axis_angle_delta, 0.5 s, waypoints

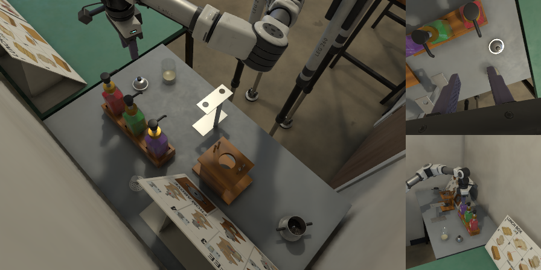R 717 -188 291, 0 1 -100, -19 -98 -1, 42. Base. Camera 1008 329 899, -36 -27 -89, -69 72 6

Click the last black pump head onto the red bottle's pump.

done
